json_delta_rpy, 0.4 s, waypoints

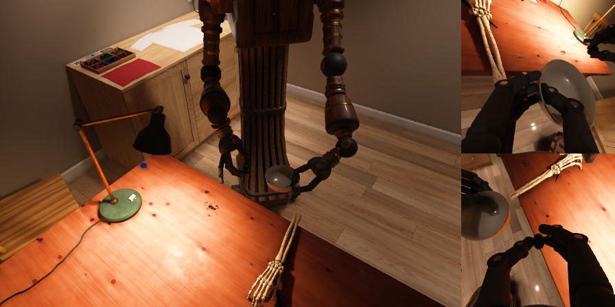R 584 -216 128, 64 28 -72, 42 -90 3, 14, tips 0 -15 145, 23 10 145, 0 16 147, -23 81 143. L 655 -27 85, 22 -84 -50, -83 -44 36, 0, tips 0 8 144, 23 -4 146, 0 -7 146, -23 -3 145. Camera 1413 -305 955, -75 5 -66, 12 99 -6

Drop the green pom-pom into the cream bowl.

{"right": {"position": {"x": 11.6, "y": 99.3, "z": 10.0}, "rotation": {"roll": 0.9, "pitch": -4.2, "yaw": 12.2}, "grip": 0.00, "thumb": {"thumb_x": 0.0, "thumb_y": 0.9, "thumb_z": 0.0}, "index": {"index_x": 0.0, "index_y": 3.0, "index_z": 1.0}, "middle": {"middle_x": 0.0, "middle_y": -4.0, "middle_z": -1.1}, "ring": {"ring_x": 0.0, "ring_y": 7.4, "ring_z": -3.6}}, "left": {"position": {"x": 0.0, "y": 0.0, "z": 2.0}, "rotation": {"roll": -0.1, "pitch": 0.1, "yaw": 0.0}, "thumb": {"thumb_x": 0.0, "thumb_y": -20.4, "thumb_z": -11.3}, "index": {"index_x": 0.0, "index_y": 8.2, "index_z": -3.6}, "middle": {"middle_x": 0.0, "middle_y": 16.6, "middle_z": -7.9}, "ring": {"ring_x": 0.0, "ring_y": 13.2, "ring_z": -6.8}}}
